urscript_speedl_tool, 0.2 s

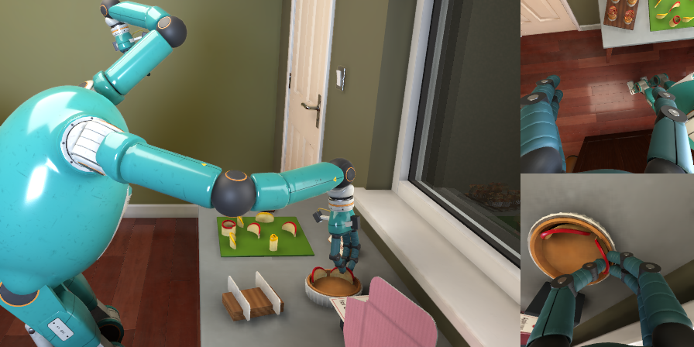R 237 577 1105, 13 99 -10, 64 -1 77, 2, tips 0 -10 145, 12 8 147, -12 9 147. L -410 218 1753, 37 93 -1, -3 0 -100, 126, tips 0 75 145, 12 -74 147, -12 -74 147. Base. Camera 634, 1 30 95, 100 -5 0

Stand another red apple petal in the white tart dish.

speedl(in_tool([0.000, 0.000, 0.000, 0.00, 0.00, 0.00]), a=5) # right
rq_move(244) # right
set_thumb([0.000, -0.005, 0.000]) # right
set_index([0.000, 0.005, 0.000]) # right
set_middle([0.000, 0.005, 0.000]) # right
speedl(in_tool([0.000, 0.000, 0.000, 0.00, 0.00, 0.00]), a=5) # left
rq_move(0) # left
set_thumb([0.000, 0.000, 0.000]) # left
set_index([0.000, 0.000, 0.000]) # left
set_middle([0.000, 0.000, 0.000]) # left
set_base([0.000, 0.000, 0.00])
